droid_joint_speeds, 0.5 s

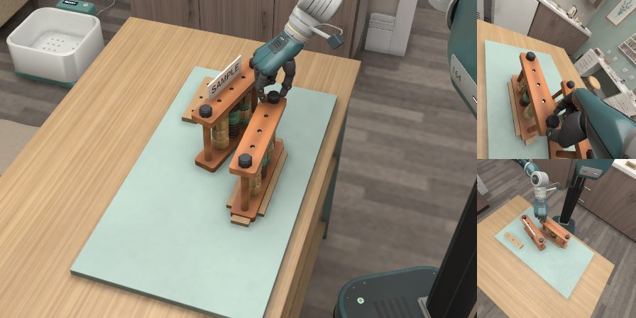R joints 90 87 -107 140 48 -54 53, 396 -227 194, 0 0 -100, 97 22 0, 18, tips 16 24 125, 16 70 126, 6 45 70, -10 42 62, -21 40 56. Torso joints 759. Base. Camera 671 771 1064, -13 -68 -72, -98 20 0

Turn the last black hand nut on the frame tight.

[0.00, 0.00, 0.00, 0.00, 0.00, 0.00, 0.00, 1.00, -0.019, 0.029, 0.000, 0.022, -0.027, -0.002, 0.000, 0.000, 0.000, 0.000, 0.000, 0.000, 0.000, 0.000, 0.000, 0.000, 0.000, 0.000, 0.000]
